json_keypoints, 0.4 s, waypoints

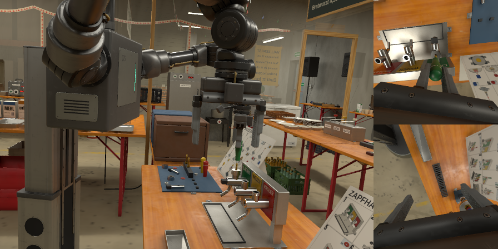R 437 -361 1170, 0 0 -100, 99 17 0, 110. L 514 242 1043, 0 0 -100, 10 100 0, 25. Base. Camera 409 -989 1287, -8 99 -15, 99 9 7
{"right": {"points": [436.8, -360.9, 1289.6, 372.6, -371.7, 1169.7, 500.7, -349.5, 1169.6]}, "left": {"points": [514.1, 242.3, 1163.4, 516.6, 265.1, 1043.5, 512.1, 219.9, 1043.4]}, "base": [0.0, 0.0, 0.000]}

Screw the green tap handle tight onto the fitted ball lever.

{"right": {"points": [436.9, -360.8, 1289.6, 372.7, -371.5, 1169.7, 500.8, -349.4, 1169.6]}, "left": {"points": [514.2, 242.5, 1150.9, 516.3, 261.5, 1031.0, 512.6, 223.9, 1030.9]}}
